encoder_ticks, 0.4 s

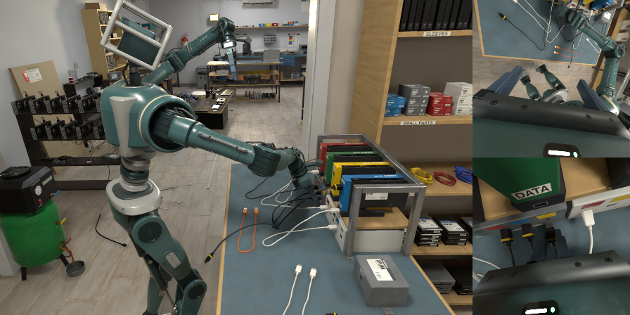R joints 65 52 -87 85 44 -64 82, 569 -374 873, 42 -28 -86, -57 -82 -1, 17. L joints 115 19 -75 70 -55 99 -153, 453 10 1330, -9 -43 -90, -59 -71 40, 110. Torso joints 462. Base. Camera -287 -1109 1514, 51 77 -39, 83 -56 -3
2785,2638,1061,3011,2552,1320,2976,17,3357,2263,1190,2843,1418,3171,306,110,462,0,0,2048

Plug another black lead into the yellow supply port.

2788,2637,1065,2990,2562,1332,2951,0,3357,2263,1190,2843,1418,3171,306,110,462,0,0,2048
